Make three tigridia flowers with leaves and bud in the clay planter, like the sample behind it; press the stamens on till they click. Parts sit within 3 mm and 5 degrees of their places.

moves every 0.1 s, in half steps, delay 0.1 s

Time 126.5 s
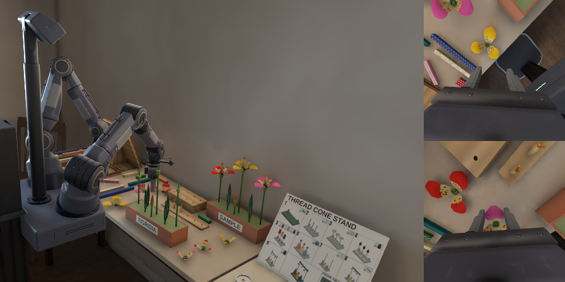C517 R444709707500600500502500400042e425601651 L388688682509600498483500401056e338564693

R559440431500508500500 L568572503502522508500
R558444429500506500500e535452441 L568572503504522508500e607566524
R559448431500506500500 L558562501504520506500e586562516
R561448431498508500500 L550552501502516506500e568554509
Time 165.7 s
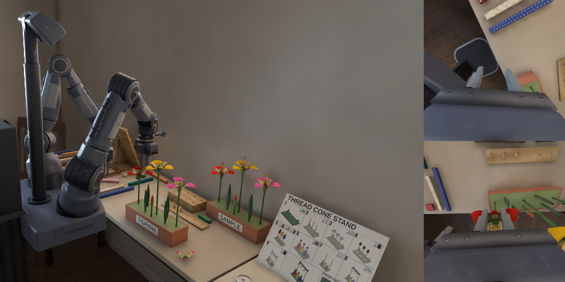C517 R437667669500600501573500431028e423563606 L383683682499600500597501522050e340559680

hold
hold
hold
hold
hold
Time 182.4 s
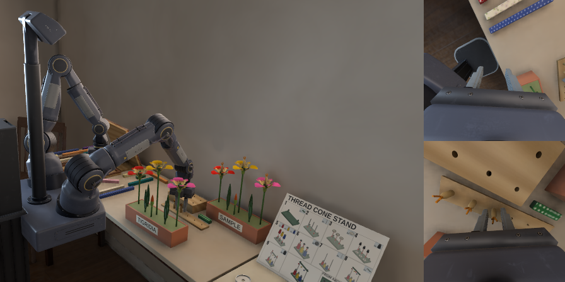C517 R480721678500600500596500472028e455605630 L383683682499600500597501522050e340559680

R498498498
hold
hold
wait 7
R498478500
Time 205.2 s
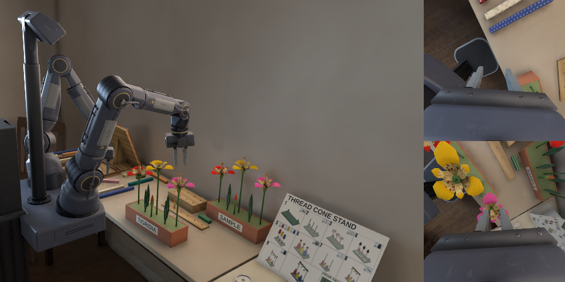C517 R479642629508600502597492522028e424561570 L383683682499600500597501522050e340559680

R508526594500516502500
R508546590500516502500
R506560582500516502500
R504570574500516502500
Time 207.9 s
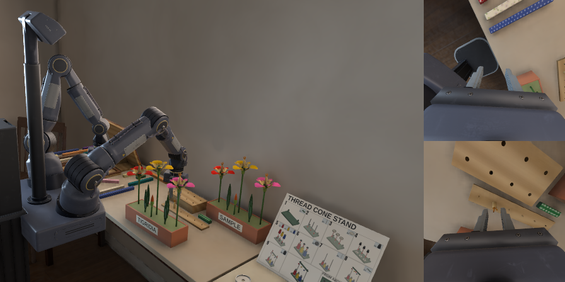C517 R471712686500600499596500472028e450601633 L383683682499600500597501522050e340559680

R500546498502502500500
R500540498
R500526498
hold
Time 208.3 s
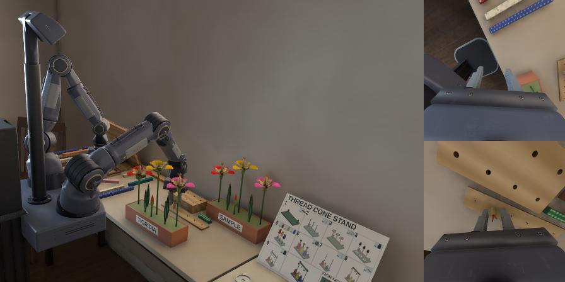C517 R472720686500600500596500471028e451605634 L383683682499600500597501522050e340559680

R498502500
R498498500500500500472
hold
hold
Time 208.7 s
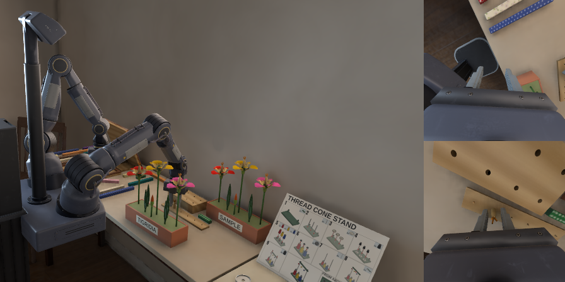C517 R472721687500600500596500471027e451607635 L383683682499600500597501522050e340559680

hold
hold
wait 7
R500478498
R500456498
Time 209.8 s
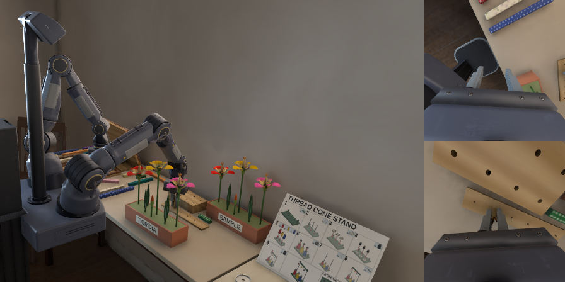C517 R472721687500600500596500471011e451607635 L383683682499600500597501522050e340559680

R498426498500504500500
R496406496500508500500
R498392494500510500500
R496392488500514502500
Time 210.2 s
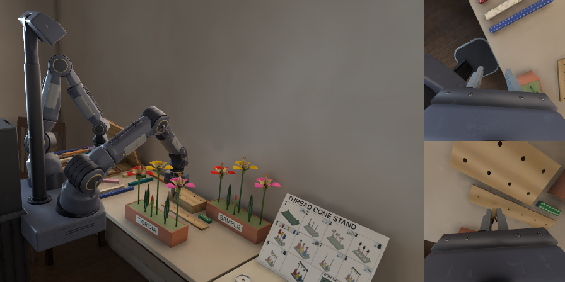C517 R472706686500600500595500468011e449597631 L383683682499600500597501522050e340559680

R494396484500514502500
R492394478500514502500
R489396468500516502500
R485398462500516500500
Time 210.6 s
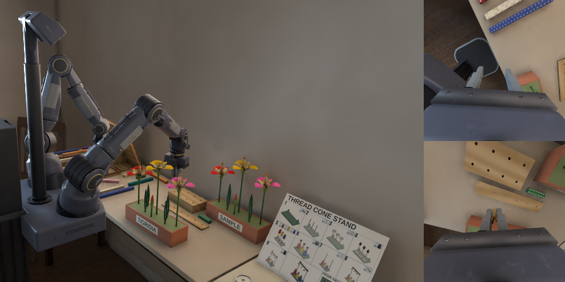C517 R471681682499600501590501457011e442580619 L383683682499600500597501522050e340559680

R481402456500516500500
R479406452500514502500
R477408446500514502500
R475412443498516502500
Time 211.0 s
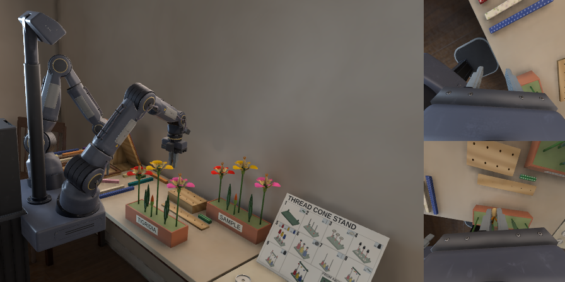C517 R467659673499600502585502447011e435569605 L383683682499600500597501522050e340559680

R473416437498516502500
R473424431500514500500
R472442423500514500500
R472460417500514502500
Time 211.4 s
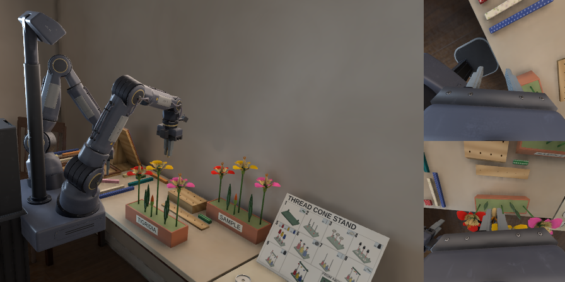C517 R462644661498600502579502439011e429563592 L383683682499600500597501522050e340559680

R474488423500512502500
R479506430500510500500
R483514450
R487510470
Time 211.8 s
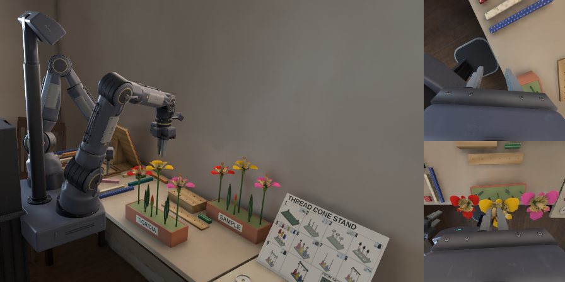C517 R456640643498600503572503431011e421559575 L383683682499600500597501522050e340559680

R494506486
hold
hold
hold
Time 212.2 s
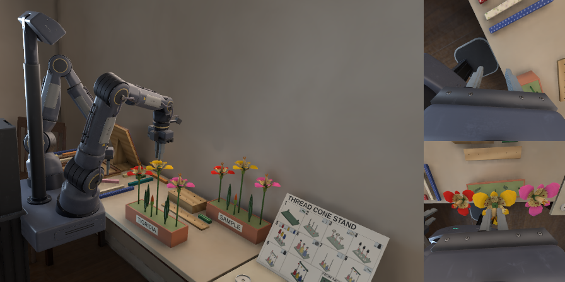C517 R455642640498600502573503431011e420559573 L383683682499600500597501522050e340559680

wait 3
R498506498
R498514498
R498516498
R498514498
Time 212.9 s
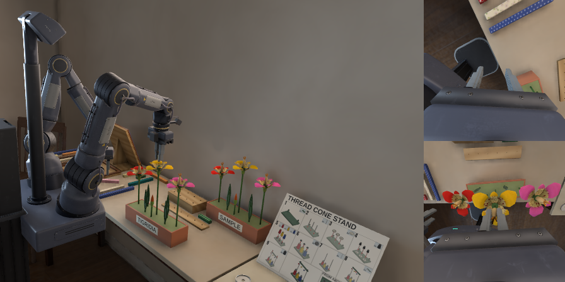C517 R455643640498600502573503431011e421559574 L383683682499600500597501522050e340559680

R498512496
R498508498
R498506500
R498506500
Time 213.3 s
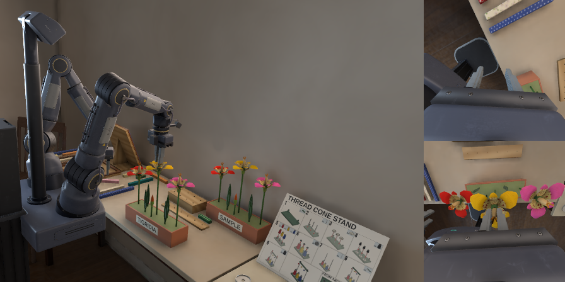C517 R455646640498600502573503431011e421559574 L383683682499600500597501522050e340559680

R498506498
R498504498
hold
hold
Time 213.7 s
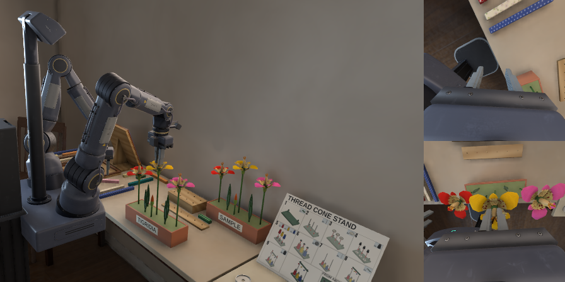C517 R455648640498600502573503431011e421559575 L383683682499600500597501522050e340559680

hold
R496500500500502500500
hold
R496506500
R498512500
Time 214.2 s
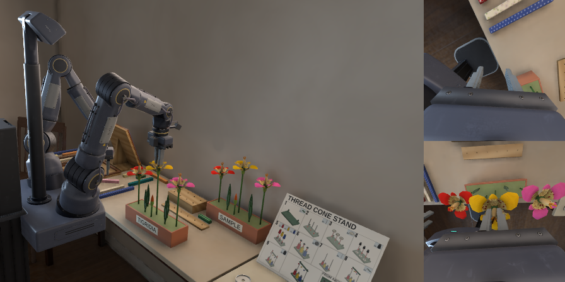C517 R455648640498600502572503431011e422559575 L383683682499600500597501522050e340559680

R498516500
R498518498
R498520496
R498518496
R498512496498500502500
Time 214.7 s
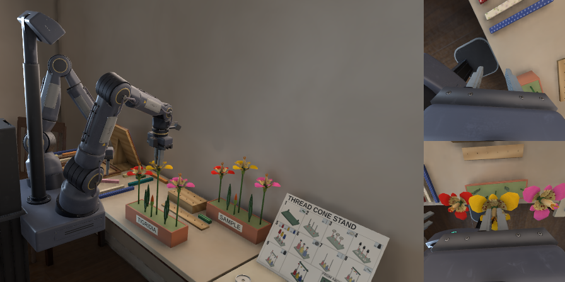C517 R455649641498600503572503431011e422559576 L383683682500600500597500522050e341559680

R500502496
R500494496
R498488498
hold
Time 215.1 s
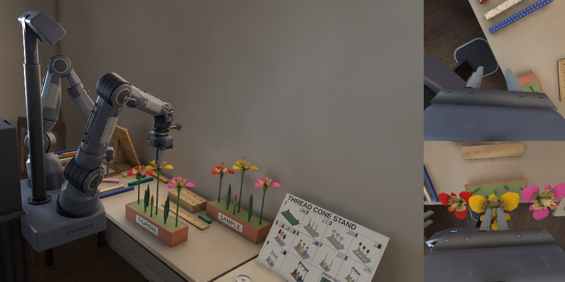C517 R455648640497600502572504431011e422560575 L383683682499600500597501522050e340560680

R496494498
hold
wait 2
R500500498498500496509
R502502500496500492500
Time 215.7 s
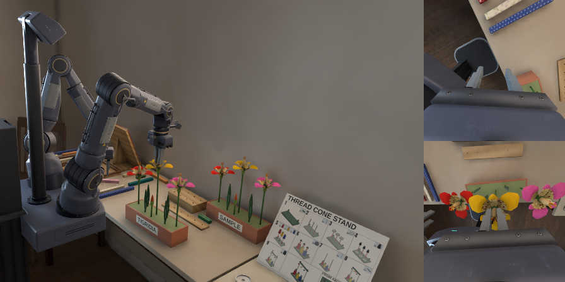C517 R455647640497600502572503431011e421559575 L383683682499600500597501522050e340559680

R502504500
R502502498498500496509
R500502498498500496509
R498502498500500498510
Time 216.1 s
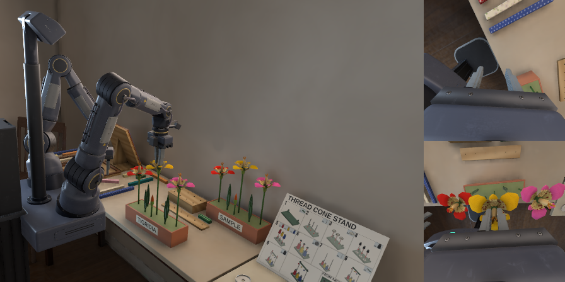C517 R455648640500600501572500431012e422559576 L383683682499600500597501522050e340559680

R498500498500500500509
hold
hold
hold
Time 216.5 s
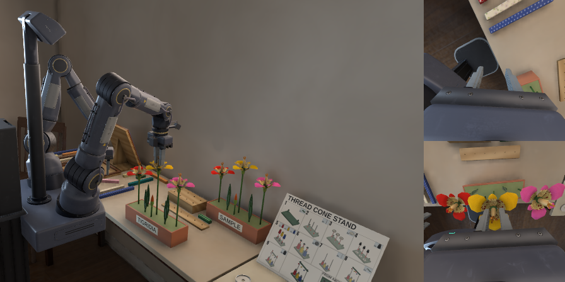C517 R455648640501600500572500431022e422559576 L383683682499600500597501522050e340559680

hold
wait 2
R498482498
R498464498
R496452500
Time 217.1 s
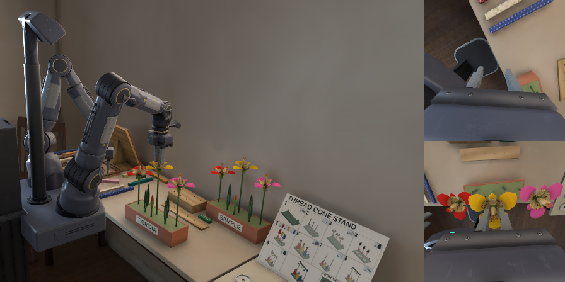C517 R455646640501600500572500431021e421559575 L383683682499600500597501522050e340559680

R500444500
R512432500
R524426497498500500540
R528430493498500500540
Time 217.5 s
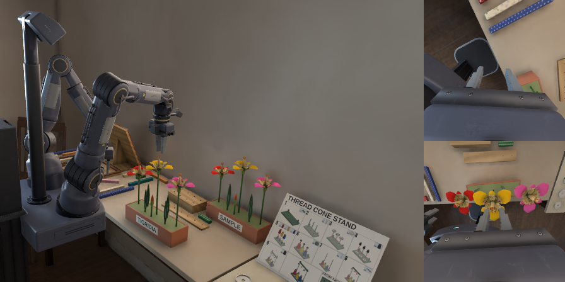C517 R457633640501600500572500431021e420559573 L383683682499600500597501522050e340559680

R528444487500500500540
R520460488500502500540
R512474490500500500540
R504488494500500500540
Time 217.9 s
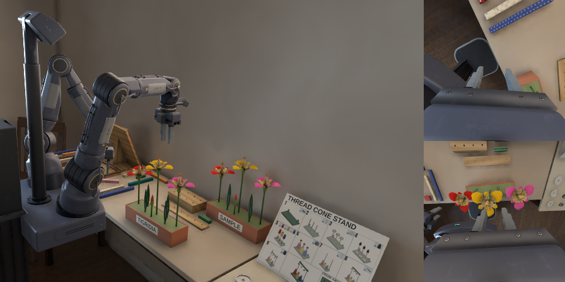C517 R462622638501600500572500430040e420559572 L383683682499600500597501522050e340559680

R500496498500500500540
R498498498500500500539
hold
hold
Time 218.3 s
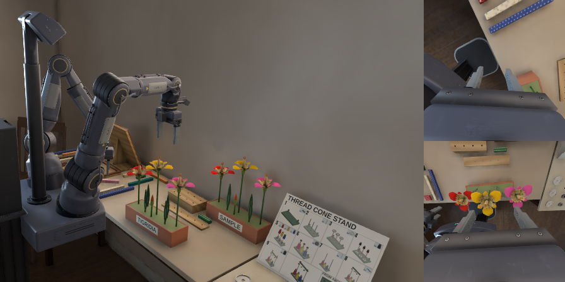C517 R463621638500600500572500430096e420559572 L383683682499600500597501522050e340559680

hold
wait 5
R484510510500500500460
R466524521500500500460
R447538535500500500460
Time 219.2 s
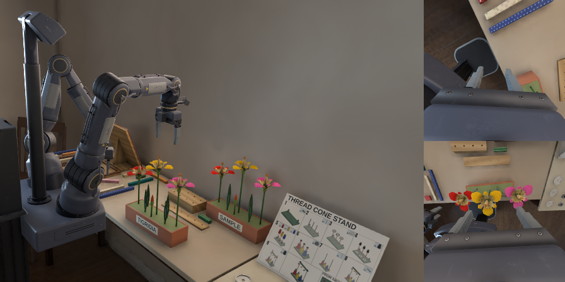C517 R461623639500600500572500430100e420559573 L383683682499600500597501522050e340559680

R433550547502500502500
R429558552
R429564550502500502460
R429566550502500502460
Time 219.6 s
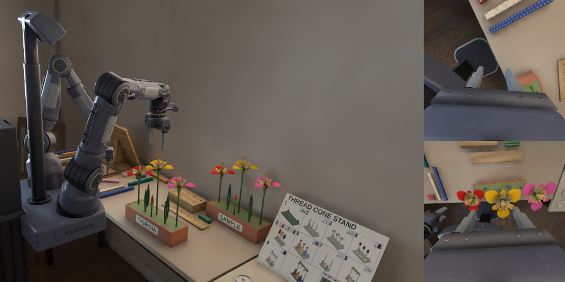C517 R447634650500600500572501430069e421559579 L383683682499600500597501522050e340559680

R433568549502500502463
R445562541
R457552533502500502500
R470538521
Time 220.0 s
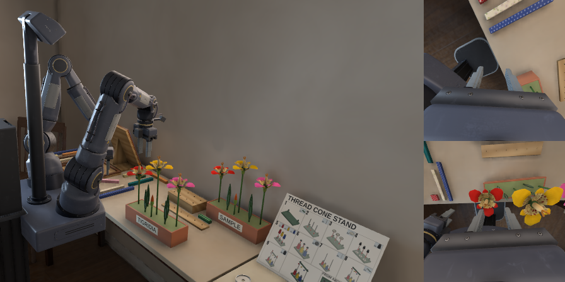C517 R434649660499600501572502430032e422560589 L383683682499600500597501522050e340559680

R482526510
R492512502
hold
hold
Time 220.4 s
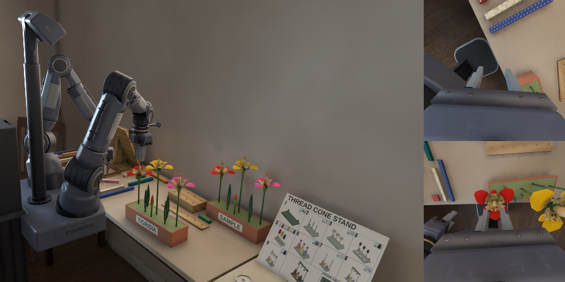C517 R431654662498600502572503430024e423560592 L383683682499600500597501522050e340559680

hold
hold
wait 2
R498510500
R498522500
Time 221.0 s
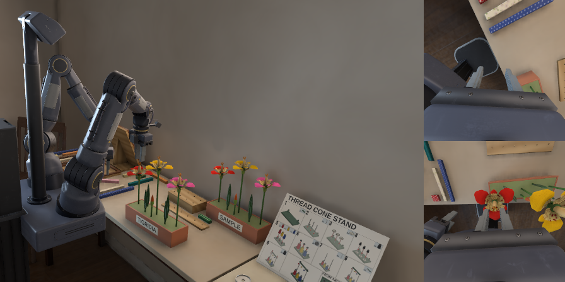C517 R431655662498600502572503430024e423560592 L383683682499600500597501522050e340559680

R500530500
R500532498
R500532498
R498532498
